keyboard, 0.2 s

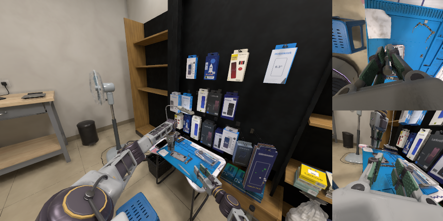R 216 612 557, -35 4 93, 94 0 35, 34. L 42 619 778, 0 100 1, 40 -1 92, 9. Camera 692, 0 34 94, 100 0 0

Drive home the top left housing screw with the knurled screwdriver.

L> f1 s1 q12 x8
